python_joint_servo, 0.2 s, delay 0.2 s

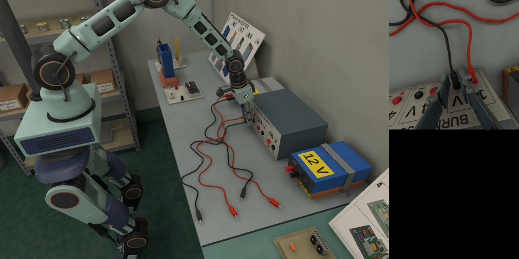R joints -13 60 -15 82 25 26 -14, 669 34 61, 25 -1 -97, 0 100 -1, 22. Torso joints 407. Base. Camera 267 -780 731, 16 76 -63, 96 -25 -7
arm.servo_j([-0.230, 1.055, -0.256, 1.437, 0.438, 0.448, -0.244])
arm.gripper.move(0.022)
torso.move(0.407)
base.move(0.000, 0.000, 0.000)

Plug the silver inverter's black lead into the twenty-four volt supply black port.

arm.servo_j([-0.242, 0.985, -0.270, 1.506, 0.434, 0.451, -0.234])
